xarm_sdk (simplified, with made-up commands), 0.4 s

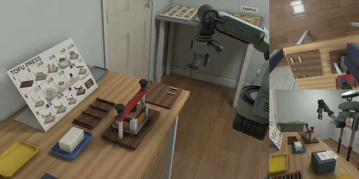R 510 -137 242, 0 0 -100, 0 100 0, 120. Base. Camera 117 856 802, 50 -68 -54, -80 -60 1
arm.set_servo_cartesian([510.2, -137.4, 241.6, 180.0, 0.0, -180.0])
arm.set_gripper_position(850)
base.move(0.0, 0.0, 0.0)

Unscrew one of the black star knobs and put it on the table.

arm.set_servo_cartesian([510.0, -137.7, 241.9, 180.0, 0.0, -180.0])
base.move(27.2, 28.2, 9.4)
